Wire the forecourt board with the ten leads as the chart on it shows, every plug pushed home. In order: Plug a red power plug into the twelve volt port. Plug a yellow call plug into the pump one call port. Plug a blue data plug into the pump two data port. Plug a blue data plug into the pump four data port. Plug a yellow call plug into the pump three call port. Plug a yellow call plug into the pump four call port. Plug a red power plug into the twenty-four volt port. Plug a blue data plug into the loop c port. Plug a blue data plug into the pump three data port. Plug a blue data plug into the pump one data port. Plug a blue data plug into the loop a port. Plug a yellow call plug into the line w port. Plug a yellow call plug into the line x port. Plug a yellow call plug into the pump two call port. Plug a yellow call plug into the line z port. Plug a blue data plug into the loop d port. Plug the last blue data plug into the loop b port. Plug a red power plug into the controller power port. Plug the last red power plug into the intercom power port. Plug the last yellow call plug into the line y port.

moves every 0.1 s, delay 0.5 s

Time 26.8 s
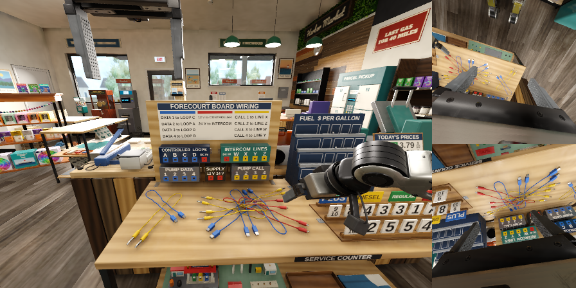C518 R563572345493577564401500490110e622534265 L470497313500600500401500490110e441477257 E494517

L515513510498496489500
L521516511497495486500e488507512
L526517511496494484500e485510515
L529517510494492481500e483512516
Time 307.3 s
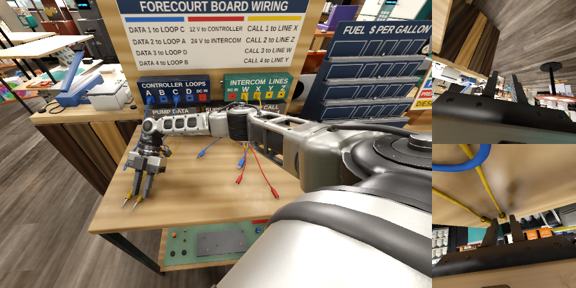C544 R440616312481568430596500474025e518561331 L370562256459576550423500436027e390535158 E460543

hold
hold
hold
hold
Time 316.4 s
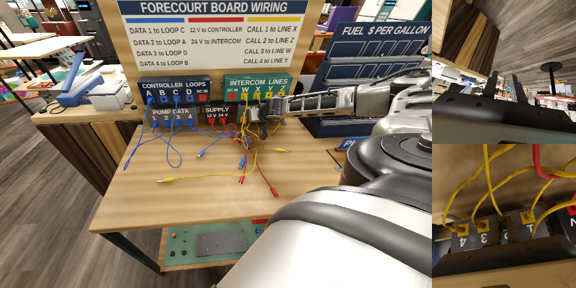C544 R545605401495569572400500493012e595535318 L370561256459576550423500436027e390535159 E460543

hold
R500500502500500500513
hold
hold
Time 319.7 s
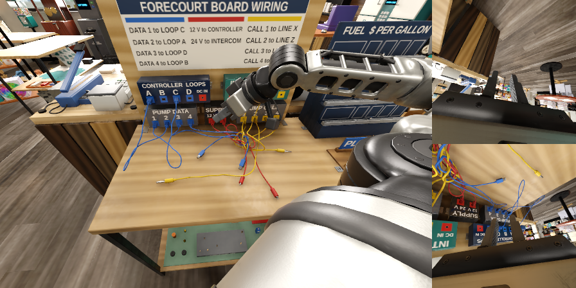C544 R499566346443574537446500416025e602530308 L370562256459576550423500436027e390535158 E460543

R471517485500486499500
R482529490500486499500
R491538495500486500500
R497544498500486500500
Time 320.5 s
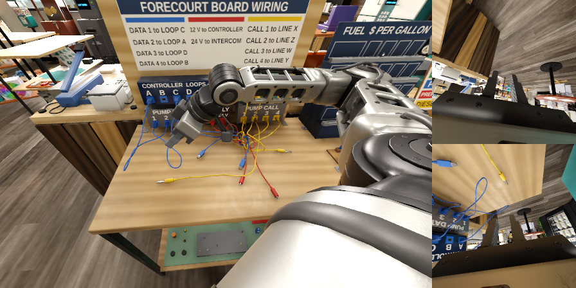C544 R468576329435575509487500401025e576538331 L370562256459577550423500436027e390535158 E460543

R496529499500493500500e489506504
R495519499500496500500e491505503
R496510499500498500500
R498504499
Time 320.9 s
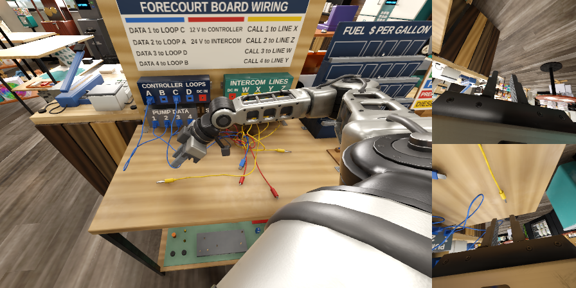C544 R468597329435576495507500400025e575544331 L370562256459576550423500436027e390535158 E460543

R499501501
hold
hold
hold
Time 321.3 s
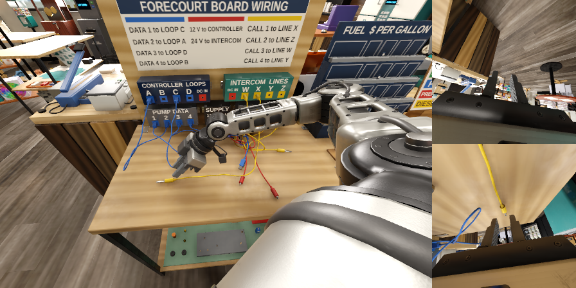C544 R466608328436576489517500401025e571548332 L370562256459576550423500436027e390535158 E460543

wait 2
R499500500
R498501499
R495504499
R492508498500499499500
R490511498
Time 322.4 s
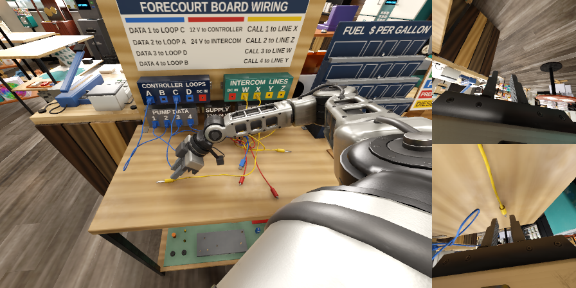C544 R463610328436576489517500402025e569549333 L370562256459576550423500436027e390535158 E460543

R500507500
R500504500
hold
R500500500
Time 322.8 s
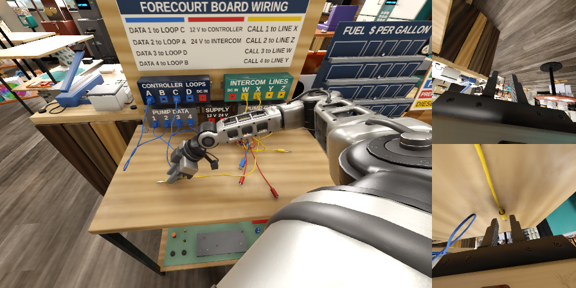C544 R459615328437577488518500402025e564553334 L370562256459576550423500436027e390535158 E460543

R500500500501500500475
hold
hold
hold
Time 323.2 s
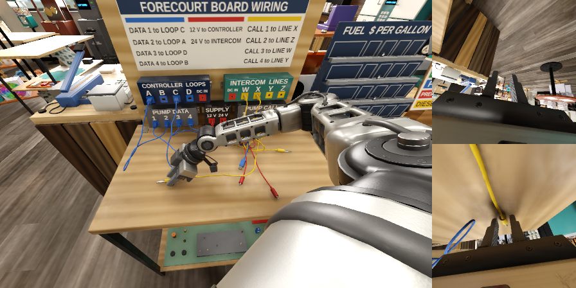C544 R459618328437577488518500402025e563554334 L370562256459576550423500436027e390535158 E460543

hold
hold
R500499500
R500496500
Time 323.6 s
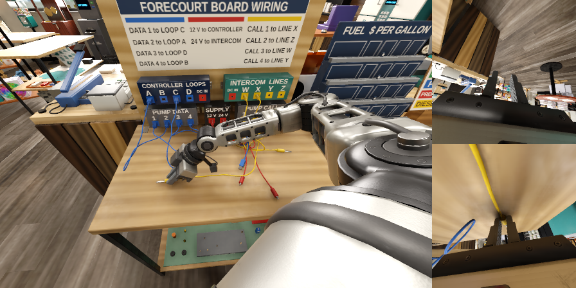C544 R459618328437577489518501402012e563554334 L370562256459576550423500436027e390535158 E460543

R501490500
R503483500500501500500
R508475500500503499500
R515468500500505499500
R524464500500507498500
R531464500500508497500
R534463500500508497500
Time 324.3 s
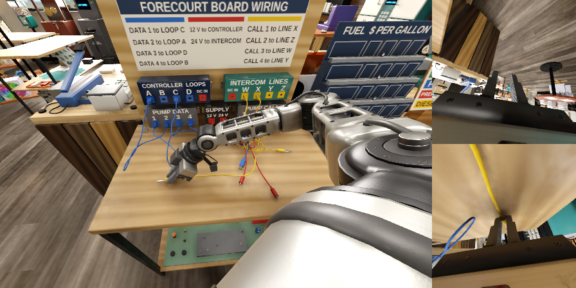C544 R459616328437577489518501402012e563554334 L370562256459576550423500436027e390535158 E460543

R536463500500508497500
R538465500499509497500
R539467501499510496500
R541471503499511496500
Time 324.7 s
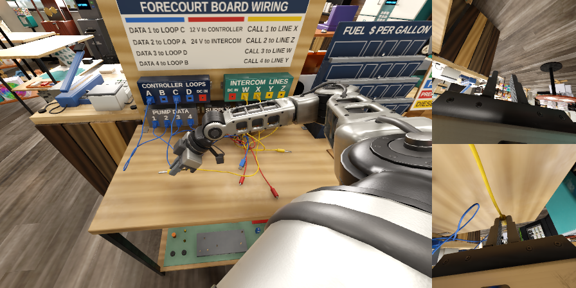C544 R466603328438578494511501401012e571547333 L370562256459576550423500436027e390535158 E460543

R543475506499511495500
R545480508499512495500
R547484509499513494500e528492463
R548486510498514494500
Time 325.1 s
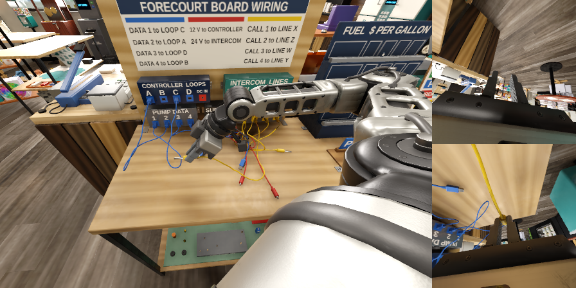C544 R481587328441581502498500400012e586538325 L370562256459576550423500436027e390535158 E460543

R548486510498514494500
R549486511498514494500
R549486511497514494500
R548487512497515494500e512499469
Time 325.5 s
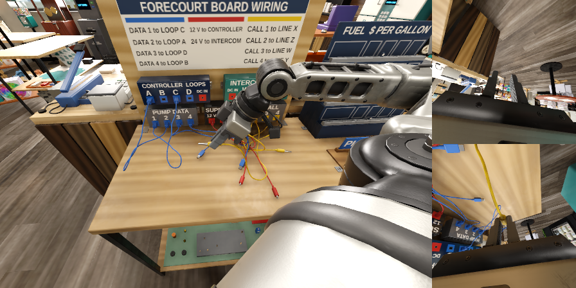C544 R500576330448584511480500402012e600531311 L370562256459576550423500436027e390535158 E460543

R547489513498515495500e508501473
R546492515499515497500
R545494518499516499500
R544497521501518501500
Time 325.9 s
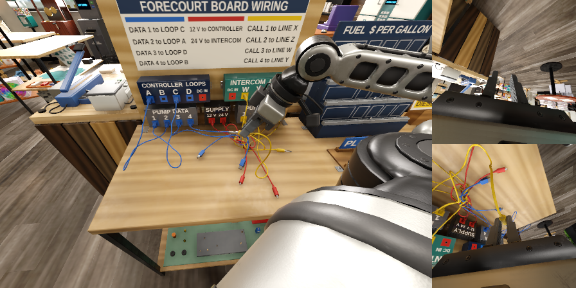C544 R521569334458589518460500408012e610528294 L370561256459576550423500436027e390535158 E460543

R543499523502519502500
R543499524503519502500e501501485
R542499524503518502500e501501488
R541499524503518502500e501501491
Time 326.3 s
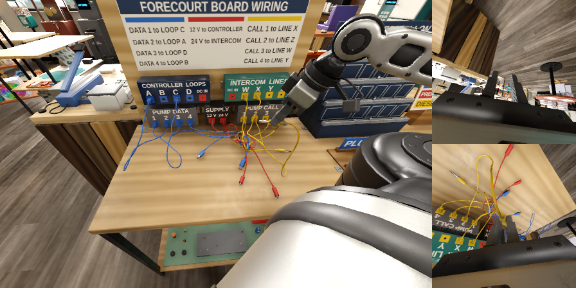C544 R542564339469592524441500420012e613527281 L370562256459576550423500436027e390535158 E460543

R539499525504519501500e500500497
R532500527505518501500
R522500530506517502500
R508500534508516502500
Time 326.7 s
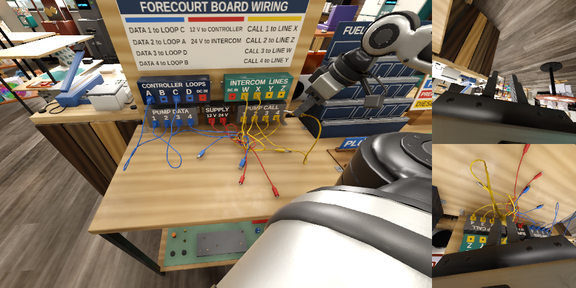C544 R561563349474591533421500439012e615527272 L370562256459576550423500436027e390535158 E460543

R496500537510515502500
R487500537510513502500
R482500536508511502500
R480499533506507501500e493504532
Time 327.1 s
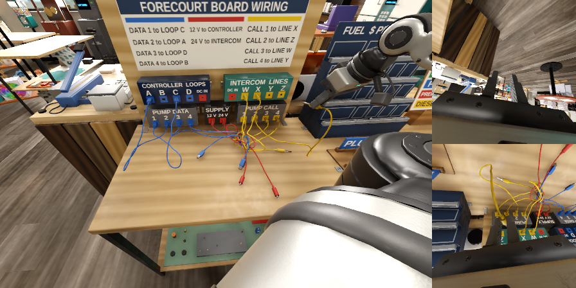C544 R578563360482588544407500463012e615527270 L370562256459576550423500436027e390535158 E460543

R481499528504504500500
R487499520
R493500513
R497500507
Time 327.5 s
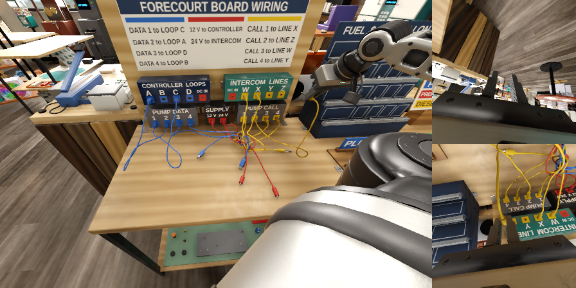C544 R578563376491581558401500484012e614526279 L370562256459576550423500436027e390535158 E460543

R499501503
hold
R500500500
hold
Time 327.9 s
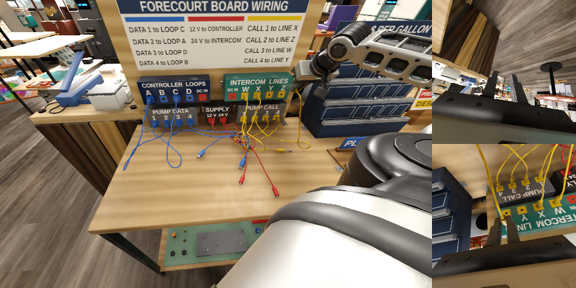C544 R570563388495577564400500492012e610527291 L370562256459576550423500436027e390535158 E460543

hold
hold
hold
hold
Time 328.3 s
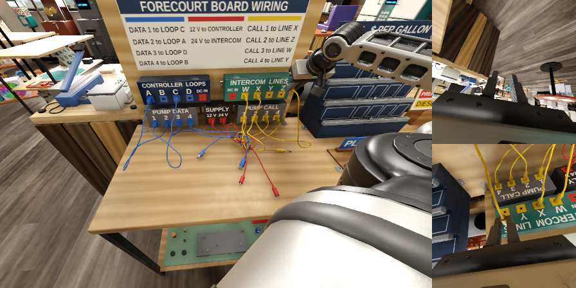C544 R570563390495577564400500492012e610527293 L370562256459576550423500436027e390535158 E460543

hold
hold
hold
R500501500
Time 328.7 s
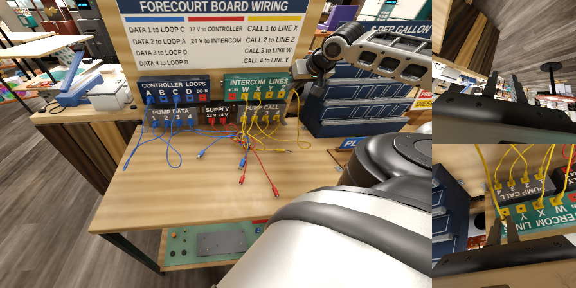C544 R570563390495577564400500492012e610527293 L370562256459576550423500436027e390535158 E460543

R500503500
R500508501
R500514501
R500519502500501500500
R500522504
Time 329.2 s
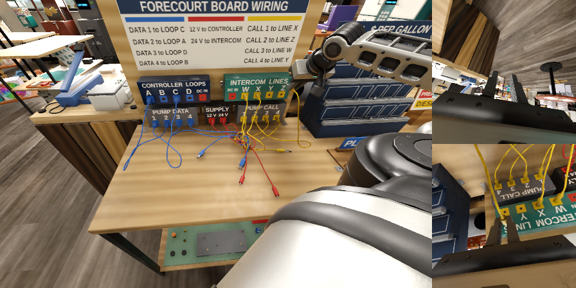C544 R570563390495577564400500492012e610527293 L370562256459576550423500436027e390535158 E460543

R500521505499501500500
R500516506
R499509508
R499504509
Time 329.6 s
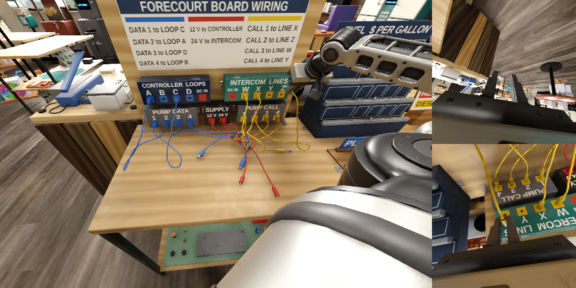C544 R570567390495577564400500492012e610527293 L370562256459576550423500436027e390535158 E460543

R499501510
R499500511501500500500
R499500511
R499500511
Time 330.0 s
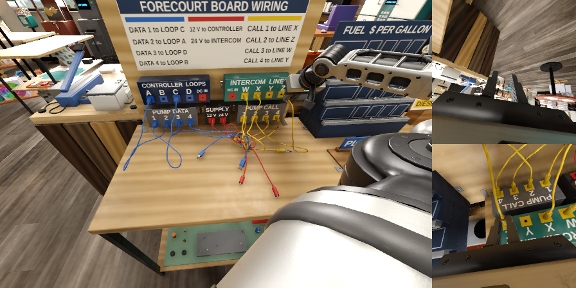C544 R570575392496578563400500493012e609527296 L370562256459576550423500436027e390535158 E460543

R499500512501500500500
R499501514502500500500
R499501515
R499501518
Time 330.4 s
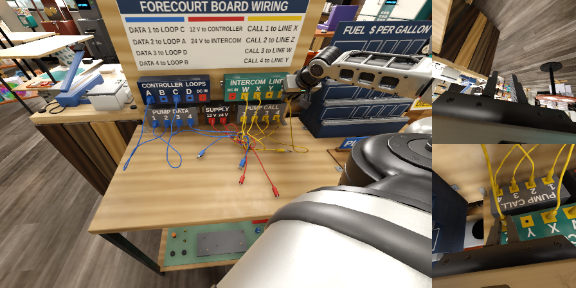C544 R569576397496577563400500493012e607528299 L370562256459576550423500436027e390535158 E460543

R499501519
R499501516
R499501513504500501500
R499501513
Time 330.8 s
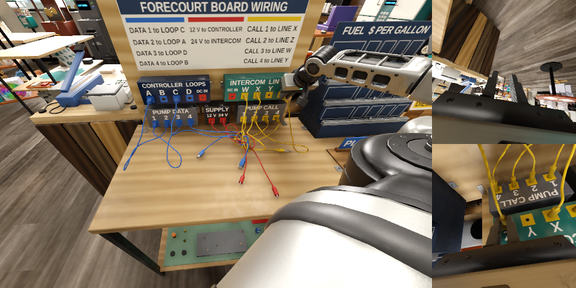C544 R569576400496578563400501493012e606529303 L370562256459576550423500436027e390535159 E460543

hold
hold
R499501511503500500500
R499500508
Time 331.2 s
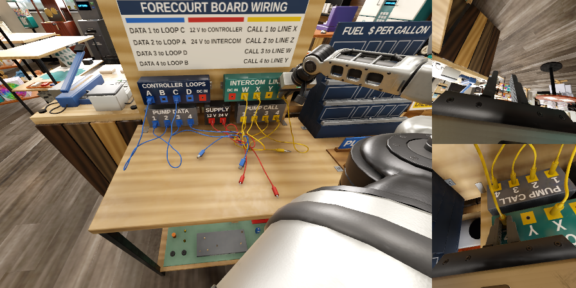C544 R569576403496578562400501493012e604529306 L370562256459576550423500436027e390535159 E460543

R499500505502500500500
R500500503
hold
R499500503
hold
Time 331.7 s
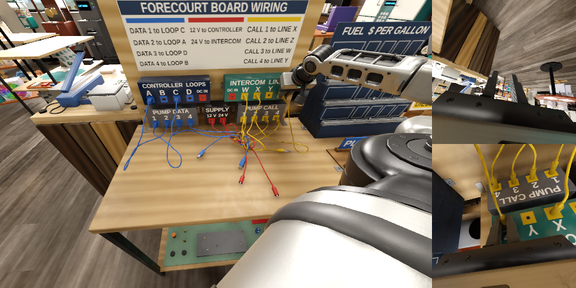C544 R569576403496578562400500493012e604529305 L370562256459576550423500436027e390535159 E460543

hold
R499500503501500501513
hold
R500500501
hold
R501499499
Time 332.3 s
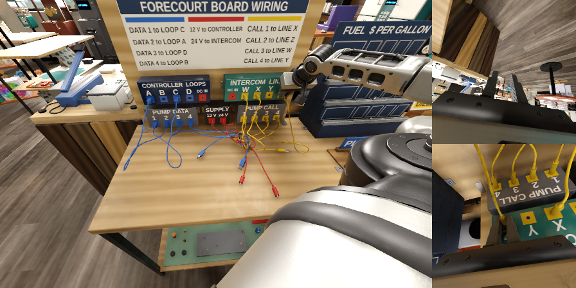C544 R569576402496578563400501493012e605529304 L370562256459576550423500436027e390535158 E460543

R501499499
R500496495
R500492490500499500500
R501489483500497500500
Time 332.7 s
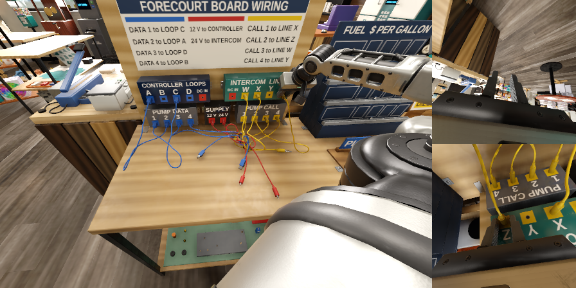C544 R569576403496577563400500493025e605529304 L370562256459576550423500436027e390535158 E460543

R502488476499494499500e510498480
R502491471498490499500e511499476
R502495467497486500500e512499471
R503498465497484500500
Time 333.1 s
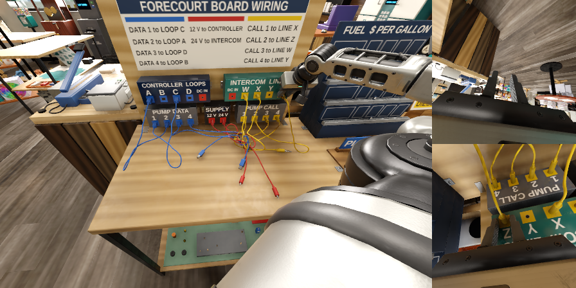C544 R569575401495577563400500493025e605529303 L370562256459576550423500436027e390535158 E460543

R503500465497482499500
R502500465497481499500
R502500465497481499500
R502500465497481499500
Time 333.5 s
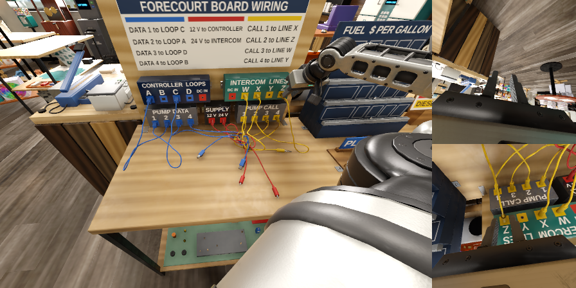C544 R570571390489578561402501482025e609528295 L370562256459576550423500436027e390535158 E460543

R503501465497481498500
R503501465497481498500
R503500465497481498500e502508477
R502500464497481497500e501508479
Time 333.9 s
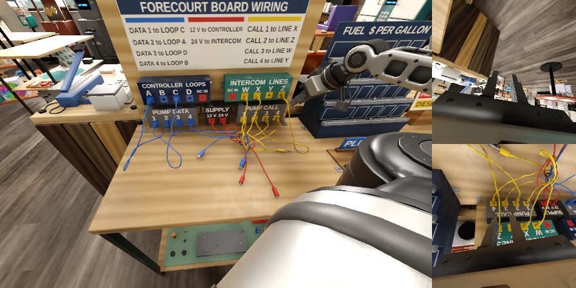C544 R571571377476581554409500459025e613528281 L370562256459576550423500436027e390535158 E460543

R503500464498481497500
R503500465498482498500
R502501466498482497500
R498501469498481497500
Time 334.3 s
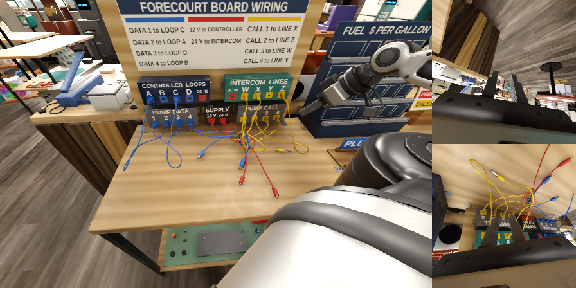C544 R572571359463584541426500433025e615529270 L370562256459576550423500436027e390535158 E460543

R492502474498481497500
R485505481499481497500
R477507488499481497500
R470508493499482497500
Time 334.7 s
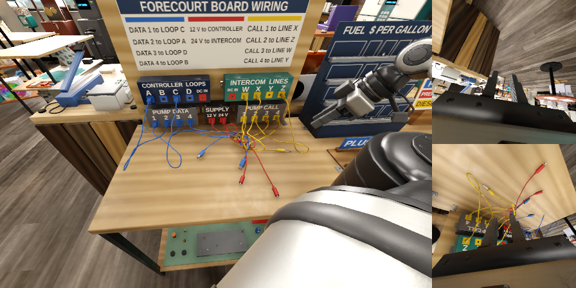C544 R573570345457586529445500417025e615532260 L370562256459576550423500436027e390535158 E460543

R467508495499482497500
R466509496499481497500
R466509497500481497500e498500535
R466508498500482497500e497502536
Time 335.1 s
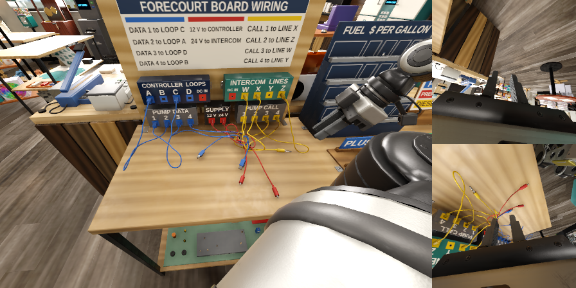C544 R568572333455589513474501403025e615532257 L370562256459576550423500436027e390535158 E460543

R466508497501482497500
R467509497501482497500
R469510498501482497500
R473511503501482497500
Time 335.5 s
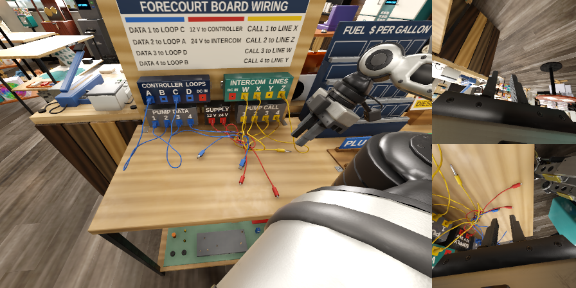C544 R554576331458591499502500400025e615531269 L370562256459576550423500436027e390535158 E460543

R478514509501482498500
R485518515501481498500
R492521520502481498500
R497523523502482497500
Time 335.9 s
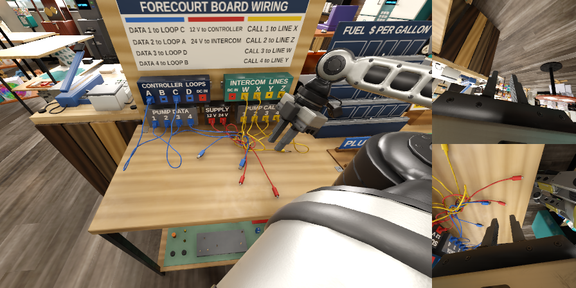C544 R539579330464593489530500405025e613531285 L370562256459576550423500436027e390535158 E460543

R498523525502482497500
R498524526503482498500
R498524525503482498500
R498522521503484498500
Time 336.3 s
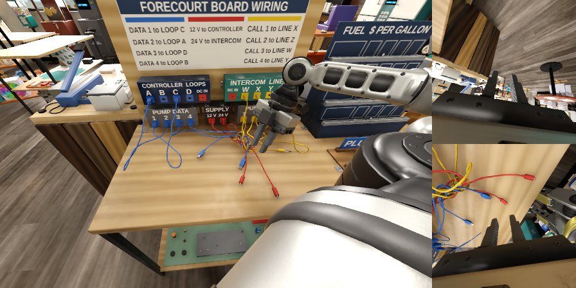C544 R531586335472594481556500417025e606531302 L370562256459576550423500436027e390535158 E460543

R497520516502487499500
R497516510502490499500
R497512503501494500500
R498507499501498500500
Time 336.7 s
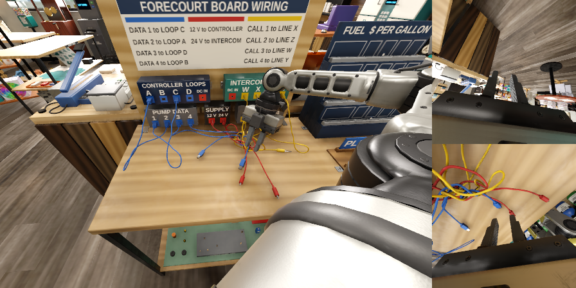C544 R530595344480595478574500433025e598533314 L370562256459576550423500436027e390535158 E460543

R499503499
hold
R499500500500500500500
hold
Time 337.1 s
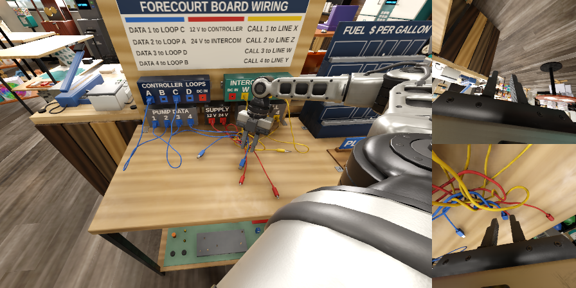C544 R528605352487597477587500450025e591535321 L370562256459576550423500436027e390535158 E460543

hold
hold
hold
R500500499
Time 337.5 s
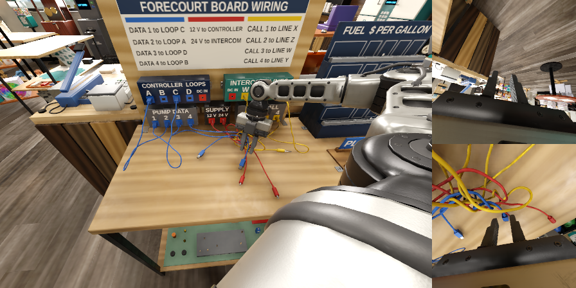C544 R528606351488597478587500451025e591536321 L370562256459576550423500436027e390535158 E460543

R499501497
R497504494
R495507490500500500497
R492510484
R490512481
R490514483
R492514486
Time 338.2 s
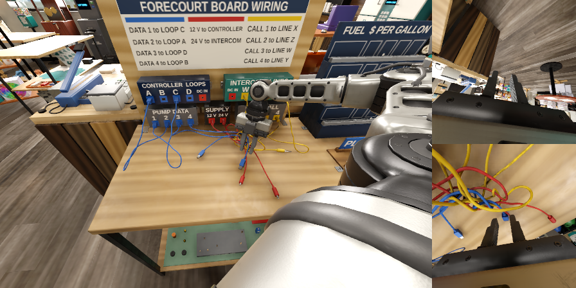C544 R528606351488597478587500451025e591536321 L370562256459576550423500436027e390535158 E460543

R496513492
R499511497
R501507502
R503503506
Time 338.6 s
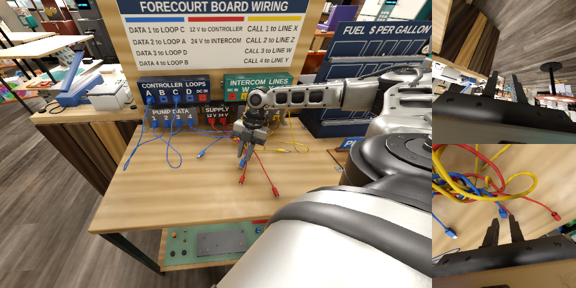C544 R524610345488597478587500451022e590536321 L370562256459576550423500436027e390535158 E460543

R505500509
R505498510
R505498509
R504499506
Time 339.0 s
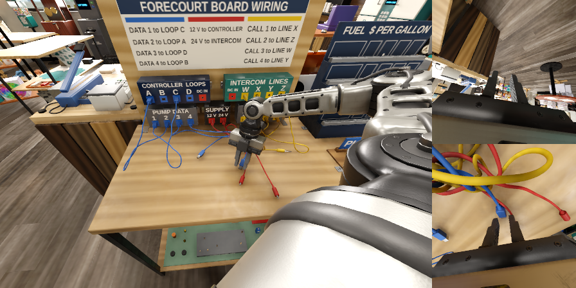C544 R522616341488597478587500451022e589538322 L370562256459576550423500436027e390535158 E460543

R502499504
hold
R500500501
hold
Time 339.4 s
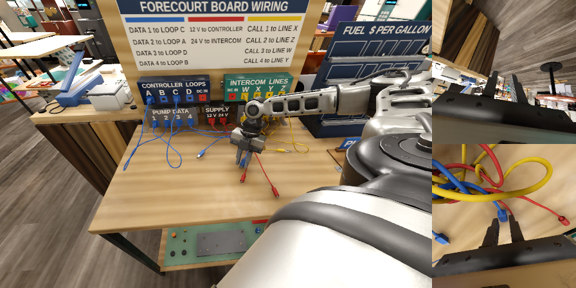C544 R524617344488597478587500451022e589538322 L370562256459576550423500436027e390535158 E460543

hold
hold
R500501501500501500500
R501501502
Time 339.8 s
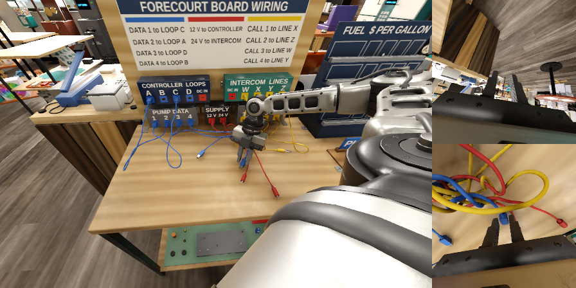C544 R525616346488597478587500451022e589538322 L370562256459576550423500436027e390535158 E460543

R502501502
hold
R501500501
R501500501500501500478
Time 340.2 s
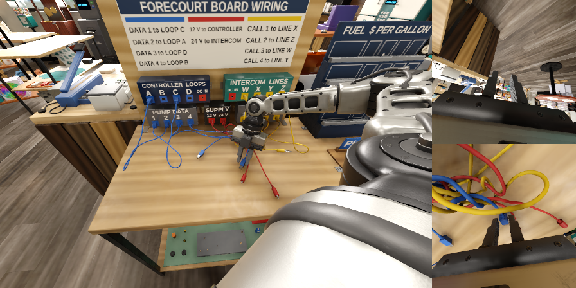C544 R525616346488597478587500451022e589538322 L370562256459576550423500436027e390535158 E460543

hold
hold
hold
hold
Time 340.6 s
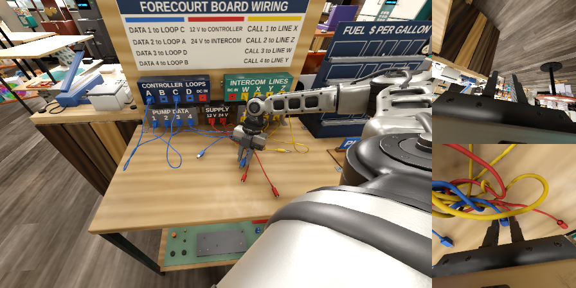C544 R526617347487597478587500450022e589538322 L370562256459576550423500436027e390535158 E460543

hold
R499499499
R499497499
R498492498499500501500
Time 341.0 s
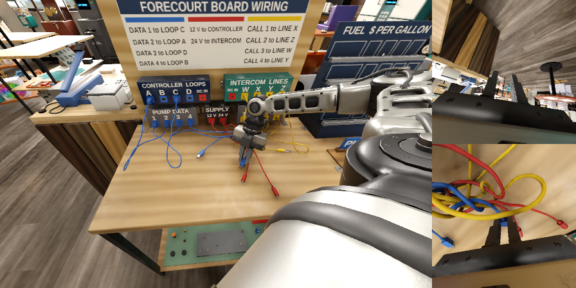C544 R526617347487597478586500450015e589538322 L370562256459576550423500436027e390535158 E460543

R496486497498501502500
R491481493497502502500
R484478489496504502500
R477479485496506502500
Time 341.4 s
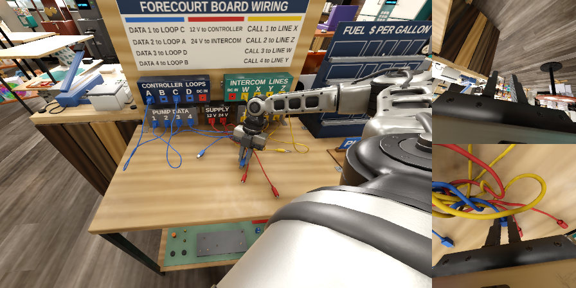C544 R526616347487597478586500450015e589538322 L370562256459576550423500436027e390535158 E460543

R471482482496507502500
R468485481496508502500
R467486481497509503500e490499509
R468488483497510503500e490498508
